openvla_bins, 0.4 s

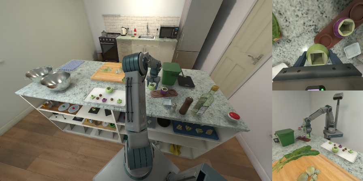R 150 -34 854, 0 75 66, 85 35 -39, 73. Base. Head -45 42. Camera 638, 0 -74 -67

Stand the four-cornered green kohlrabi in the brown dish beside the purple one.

154 134 134 128 144 140 150 128 128 128 128 128
